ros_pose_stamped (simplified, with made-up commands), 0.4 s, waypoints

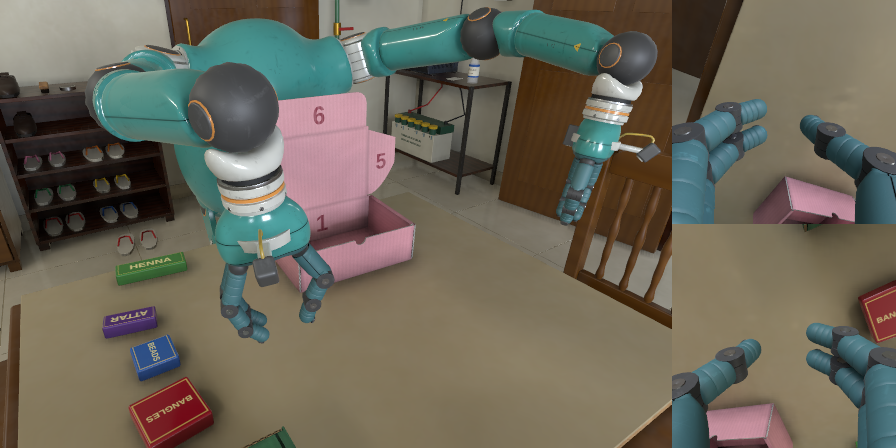R 682 -255 157, -1 13 -99, -30 -95 -12, 35, tips 0 -27 146, 12 25 147, -12 25 147. L 685 248 160, 0 -19 -98, 45 -88 17, 25, tips 0 21 145, 12 -21 147, -12 -21 147. Base. Camera 1047 -405 475, -76 46 -46, 51 86 0
right_pose: {position: {x: 0.6820, y: -0.2554, z: 0.1574}, orientation: {x: -0.986, y: 0.151, z: 0.017, w: 0.064}}
right_gripper: {position: 0.0350}
right_thumb: {thumb_x: 0.0000, thumb_y: -0.0268, thumb_z: 0.1456}
right_index: {index_x: 0.0115, index_y: 0.0253, index_z: 0.1470}
right_middle: {middle_x: -0.0115, middle_y: 0.0254, middle_z: 0.1466}
left_pose: {position: {x: 0.6851, y: 0.2484, z: 0.1605}, orientation: {x: 0.969, y: 0.228, z: -0.020, w: 0.092}}
left_gripper: {position: 0.0252}
left_thumb: {thumb_x: 0.0000, thumb_y: 0.0213, thumb_z: 0.1452}
left_index: {index_x: 0.0115, index_y: -0.0212, index_z: 0.1469}
left_middle: {middle_x: -0.0115, middle_y: -0.0208, middle_z: 0.1467}
base: {forward: 0.0000, left: 0.0000, turn_left: 0.000}

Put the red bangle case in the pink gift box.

right_pose: {position: {x: 0.6258, y: -0.3818, z: 0.1063}, orientation: {x: -0.997, y: -0.071, z: -0.002, w: -0.003}}
right_gripper: {position: 0.0987}
right_thumb: {thumb_x: 0.0000, thumb_y: -0.0585, thumb_z: 0.1457}
right_index: {index_x: 0.0115, index_y: 0.0571, index_z: 0.1471}
right_middle: {middle_x: -0.0115, middle_y: 0.0579, middle_z: 0.1467}
left_pose: {position: {x: 0.6847, y: 0.2476, z: 0.1612}, orientation: {x: 0.969, y: 0.227, z: -0.019, w: 0.092}}
left_gripper: {position: 0.0254}
left_thumb: {thumb_x: 0.0000, thumb_y: 0.0211, thumb_z: 0.1450}
left_index: {index_x: 0.0115, index_y: -0.0215, index_z: 0.1471}
base: {forward: 0.0001, left: -0.0001, turn_left: 0.000}
